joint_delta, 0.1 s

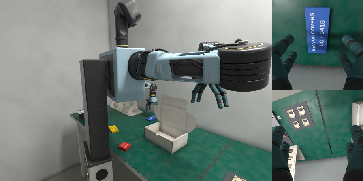R joints 77 82 -63 137 96 -105 -35, 330 -294 1172, 0 -9 -100, 1 100 -9, 112, tips 19 -66 131, 19 66 131, -19 66 131, -19 -66 131. L joints 51 59 -71 80 73 -72 -51, 481 378 909, -1 -1 -100, -31 95 0, 84, tips 19 51 132, 19 -50 132, -19 -49 132, -19 49 132. Torso joints 842. Base. Camera -204 -675 1337, 43 88 -19, 90 -44 -2

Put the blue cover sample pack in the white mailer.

Rt500500500i500500500m500500500 L463450489420483560477496t500497500i500504500m500504500r500496500 B500500500
